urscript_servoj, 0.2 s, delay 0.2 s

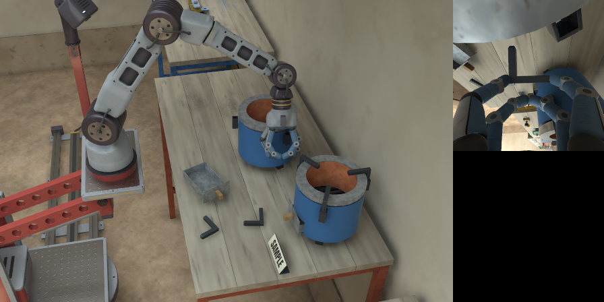R joints 16 27 94 -26 59 7, 833 -251 155, -6 -37 -93, 99 -17 1, 62, tips 18 -37 146, 18 41 146, -18 7 140, -18 -7 140. Torso joints 358. Base. Camera 415 -1476 1205, 15 76 -63, 98 -20 -1
servoj([0.2817, 0.4702, 1.6444, -0.4489, 1.0233, 0.1231])
rq_move(130)
set_thumb([0.018, -0.037, 0.146])
set_index([0.018, 0.041, 0.146])
set_middle([-0.018, 0.007, 0.140])
set_ring([-0.018, -0.007, 0.140])
set_torso([0.358])
set_base([0.000, 0.000, 0.0000])

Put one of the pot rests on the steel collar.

servoj([0.2623, 0.4619, 1.6435, -0.4401, 1.0377, 0.1325])
rq_move(160)
set_thumb([0.018, -0.016, 0.141])
set_index([0.018, 0.010, 0.139])
set_middle([-0.018, 0.005, 0.139])
set_ring([-0.018, -0.004, 0.138])
set_base([0.000, 0.000, -0.0002])
